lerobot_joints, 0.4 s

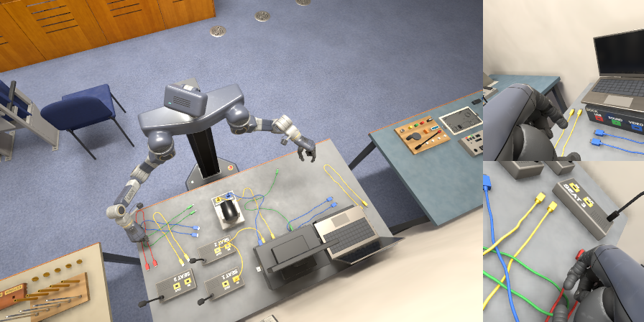R joints 93 45 -53 92 65 -89 -38, 393 -481 70, 0 2 -100, 97 26 0, 10, tips 17 29 106, 18 64 107, 6 43 74, -10 40 67, -21 39 60. L joints 83 63 -35 121 42 -100 46, 411 468 317, 47 3 -88, -61 -72 -34, 19, tips 15 -23 124, 15 -71 126, 6 -44 74, -10 -40 66, -21 -39 60. Torso joints 551. Base. Camera 792 -63 1477, -39 16 -90, 38 93 0
{"right_j1.pos": 93.1, "right_j2.pos": 44.7, "right_j3.pos": -53.4, "right_j4.pos": 92.3, "right_j5.pos": 64.8, "right_j6.pos": -88.8, "right_j7.pos": -38.3, "right_grip.pos": 10, "right_thumb_x.pos": 17.3, "right_thumb_y.pos": 29.1, "right_thumb_z.pos": 106.4, "right_index_x.pos": 17.8, "right_index_y.pos": 64.3, "right_index_z.pos": 107.4, "right_middle_x.pos": 6.3, "right_middle_y.pos": 43.5, "right_middle_z.pos": 74.5, "right_ring_x.pos": -9.8, "right_ring_y.pos": 40.1, "right_ring_z.pos": 66.6, "right_little_x.pos": -21.4, "right_little_y.pos": 38.6, "right_little_z.pos": 59.7, "left_j1.pos": 83.0, "left_j2.pos": 62.5, "left_j3.pos": -35.2, "left_j4.pos": 121.0, "left_j5.pos": 42.5, "left_j6.pos": -99.6, "left_j7.pos": 46.5, "left_grip.pos": 20, "left_thumb_x.pos": 14.5, "left_thumb_y.pos": -23.2, "left_thumb_z.pos": 124.1, "left_index_x.pos": 15.3, "left_index_y.pos": -71.0, "left_index_z.pos": 125.6, "left_middle_x.pos": 6.2, "left_middle_y.pos": -43.8, "left_middle_z.pos": 74.1, "left_ring_x.pos": -10.2, "left_ring_y.pos": -40.5, "left_ring_z.pos": 65.6, "left_little_x.pos": -21.1, "left_little_y.pos": -38.9, "left_little_z.pos": 59.5, "t1.pos": 550.7, "forward.pos": 0.0, "left.pos": 0.0, "turn_left.pos": 0.0}

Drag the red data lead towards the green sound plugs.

{"right_j1.pos": 94.1, "right_j2.pos": 42.2, "right_j3.pos": -54.5, "right_j4.pos": 91.5, "right_j5.pos": 62.9, "right_j6.pos": -86.9, "right_j7.pos": -41.8, "right_grip.pos": 10, "right_thumb_x.pos": 17.3, "right_thumb_y.pos": 29.0, "right_thumb_z.pos": 106.4, "right_index_x.pos": 17.6, "right_index_y.pos": 64.5, "right_index_z.pos": 107.2, "right_middle_x.pos": 6.3, "right_middle_y.pos": 43.5, "right_middle_z.pos": 74.7, "right_ring_x.pos": -10.0, "right_ring_y.pos": 40.0, "right_ring_z.pos": 65.8, "right_little_x.pos": -21.2, "right_little_y.pos": 38.6, "right_little_z.pos": 59.7, "left_j1.pos": 83.0, "left_j2.pos": 62.6, "left_j3.pos": -35.2, "left_j4.pos": 121.0, "left_j5.pos": 42.5, "left_j6.pos": -99.6, "left_j7.pos": 46.5, "left_grip.pos": 20, "left_thumb_x.pos": 15.4, "left_thumb_y.pos": -23.7, "left_thumb_z.pos": 124.1, "left_index_x.pos": 14.8, "left_index_y.pos": -70.3, "left_index_z.pos": 125.6, "left_middle_x.pos": 6.1, "left_middle_y.pos": -44.0, "left_middle_z.pos": 74.2, "left_ring_x.pos": -10.2, "left_ring_y.pos": -41.2, "left_ring_z.pos": 65.7, "left_little_x.pos": -21.4, "left_little_y.pos": -39.1, "left_little_z.pos": 58.7, "t1.pos": 550.7, "forward.pos": 0.0, "left.pos": 0.0, "turn_left.pos": 0.0}
